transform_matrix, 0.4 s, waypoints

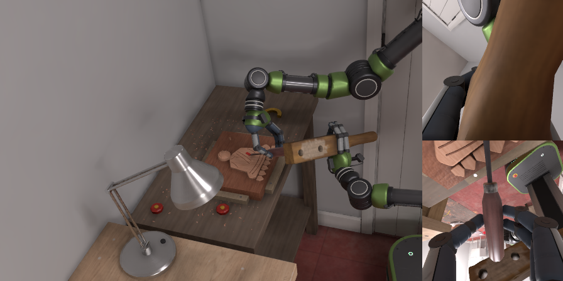R 645 -6 136, -41 38 -83, -67 -74 -1, 22, tips 0 -19 144, 12 20 146, -12 20 146. L 455 -46 196, 14 -69 71, 53 -55 -64, 0, tips 0 1 142, 12 -2 144, -12 -7 142. Base. Camera 516 1301 1275, 19 -76 -63, -98 -11 -16
right matrix: 0.622 -0.668 -0.407 0.645 -0.549 -0.744 0.382 -0.006 -0.558 -0.014 -0.830 0.136; gripper: 0.022; thumb: 0.000 -0.019 0.144; index: 0.012 0.020 0.146; middle: -0.012 0.020 0.146
left matrix: -0.836 0.530 0.140 0.455 -0.466 -0.551 -0.693 -0.046 -0.290 -0.645 0.707 0.196; gripper: 0.000; thumb: 0.000 0.001 0.142; index: 0.012 -0.002 0.144; middle: -0.012 -0.007 0.142
base: 0.000 0.000 0.000

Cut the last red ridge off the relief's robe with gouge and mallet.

right matrix: 0.621 -0.669 -0.408 0.645 -0.550 -0.743 0.382 -0.006 -0.559 -0.013 -0.829 0.136; gripper: 0.007; thumb: 0.000 0.006 0.133; index: 0.012 0.000 0.138; middle: -0.012 0.001 0.139
left matrix: -0.771 0.619 0.151 0.449 -0.527 -0.486 -0.697 -0.039 -0.358 -0.617 0.700 0.203; thumb: 0.000 -0.017 0.129; index: 0.012 0.014 0.136; middle: -0.012 -0.002 0.140
